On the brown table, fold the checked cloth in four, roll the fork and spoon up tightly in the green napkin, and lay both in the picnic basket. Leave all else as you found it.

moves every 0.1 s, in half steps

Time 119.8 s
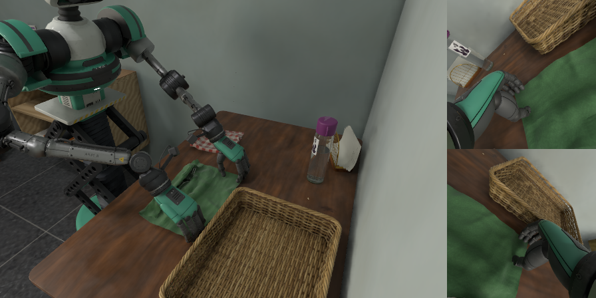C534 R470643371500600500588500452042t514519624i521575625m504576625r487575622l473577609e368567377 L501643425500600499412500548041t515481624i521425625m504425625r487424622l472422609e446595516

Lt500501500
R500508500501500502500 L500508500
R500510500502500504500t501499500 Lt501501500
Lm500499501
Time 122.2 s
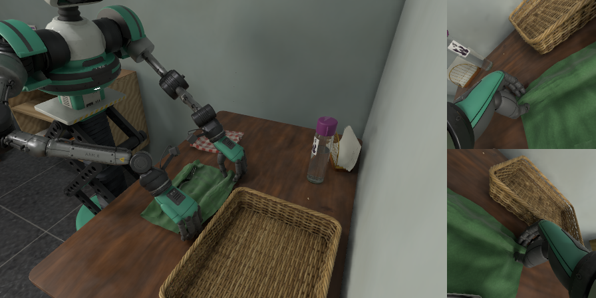C534 R470643372499600501588501452019t515528624i521561625m504562625r487561622l472562609e369567377 L500643425499600500412499548022t515473625i521437625m504437625r487442622l472437609e446595515

Rt500505500i500495500m500496500r500495500l500495500 Lt500494499i500504500m500504500r500506500l500505500
Rt500505500i500495500m500496500r500495500l500495500 Lt500494500i500504500m500504500r500506500l500506500
Rt500505500i500495500m500496500r500495500l500495500 Li500504500m500504500r500506500l500506500
Rt501506500i500495500m500496500r500495500l500495500 Lt500496500i500504500m500504500r500506500l500506500
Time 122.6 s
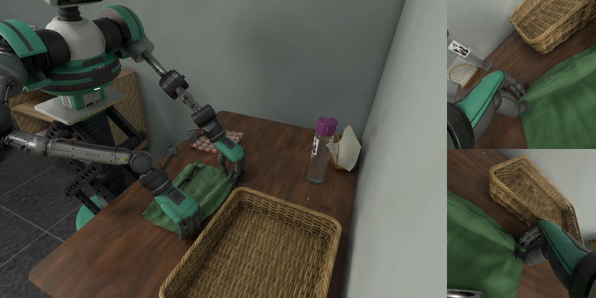C534 R470643372499600501588501452008t515533625i521555625m504557625r487554622l472555609e369567377 L500643425499600499412500548011t515468625i521442625m504442625r487449622l472444609e446595515

Rt501506500i500495500m500496500r500494500l501495500 Lt500494500i500504500m500504500r500505499l500506500
Rt500506500i500495500m500496500r500494500l501495500 Lt500494500i500504500m500504500l500506500
Rt500506500i500495499m500496500r500495500l500496500 Lt500494500i500504500m500504500
Rt500506500i500495499m500495501 Lt500493499i500504500m500505500
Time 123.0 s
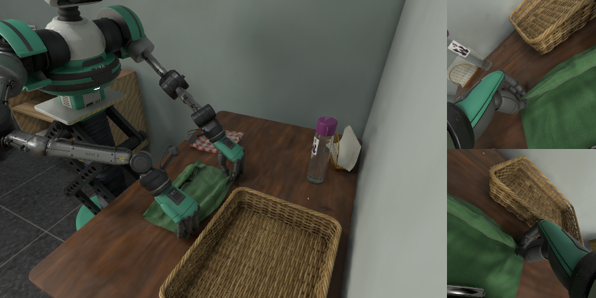C534 R470643372499600501588501452000t515537625i521551626m504552625r487547622l472549609e369567377 L500643425499600499412500548000t515463625i521447625m504448625r487453621l472451610e446595515

R499512498t500502499m500495500 Lt500493500i500505500m500505500
Rt500505498i500497499m500499499 Lt500494500i500505500m500505500
Rt502520493i499491496m500497497 L504512503t501497499m500502500
Rt504534486i498484493m501493496 Lt502481493i499510496m500505497
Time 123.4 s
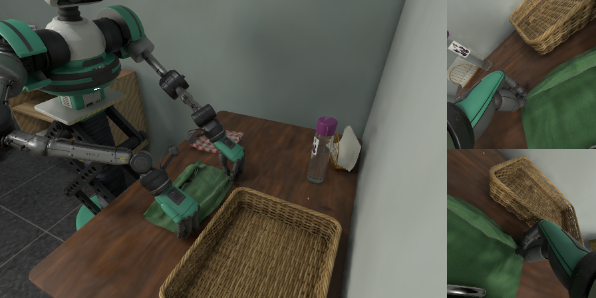C534 R470643372499600501588501452000t515539625i522550626m504550625r487547622l472549609e369567377 L500643425499600499412500548000t515462626i521448626m504450626r487453621l472451610e446595515

Rt506542478i497478489m501490495 Lt504467485i498517492m501509495
Lt506458477i497522489m501511493
Lm501511494
hold
Lt505460478
